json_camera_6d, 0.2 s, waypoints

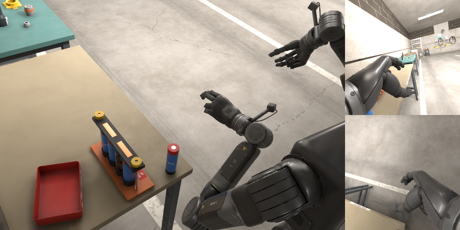R 381 -208 1103, -83 30 48, 54 19 82, 69, tips 15 5 125, 24 89 126, 6 89 125, -10 40 66, -21 39 60. L 144 -36 1060, -30 -7 95, 65 72 25, 69, tips 15 -5 125, 24 -89 126, 6 -89 125, -10 -40 66, -21 -39 60. Base. Camera 925, 9 -71 -69
{"right": {"position": [0.381, -0.208, 1.103], "rotation": [-0.151, -0.935, 0.320, 0.544, 0.191, 0.817], "gripper": 0.069, "thumb": [0.015, 0.005, 0.125], "index": [0.024, 0.089, 0.126], "middle": [0.006, 0.089, 0.125], "ring": [-0.010, 0.040, 0.066], "little": [-0.021, 0.039, 0.060]}, "left": {"position": [0.144, -0.036, 1.060], "rotation": [0.698, -0.694, 0.173, 0.649, 0.717, 0.255], "gripper": 0.069, "thumb": [0.015, -0.005, 0.125], "index": [0.024, -0.089, 0.126], "middle": [0.006, -0.089, 0.125], "ring": [-0.010, -0.040, 0.066], "little": [-0.021, -0.039, 0.060]}, "base": [0.000, 0.000, 0.000]}

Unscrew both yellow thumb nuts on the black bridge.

{"right": {"position": [0.380, -0.209, 1.103], "rotation": [-0.151, -0.935, 0.322, 0.542, 0.194, 0.817], "gripper": 0.069, "thumb": [0.015, 0.004, 0.125], "index": [0.024, 0.089, 0.126], "middle": [0.006, 0.089, 0.125], "ring": [-0.010, 0.040, 0.066], "little": [-0.021, 0.039, 0.059]}, "left": {"position": [0.143, -0.037, 1.061], "rotation": [0.698, -0.695, 0.169, 0.650, 0.715, 0.256], "gripper": 0.070, "thumb": [0.015, -0.004, 0.125], "index": [0.024, -0.089, 0.126], "middle": [0.006, -0.090, 0.125], "ring": [-0.010, -0.040, 0.066], "little": [-0.021, -0.039, 0.059]}, "base": [0.054, -0.062, 0.198]}
